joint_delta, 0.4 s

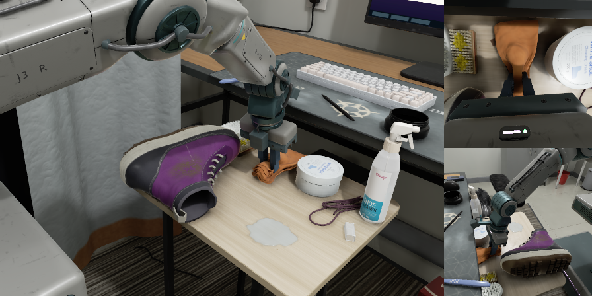R joints -81 72 25 58 -32 42 11, 28 712 584, -3 26 -97, 99 12 0, 16. Torso joints 317. Camera 480 76 1040, -60 64 -48, 71 71 5

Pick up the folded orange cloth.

R505486502514504505500493
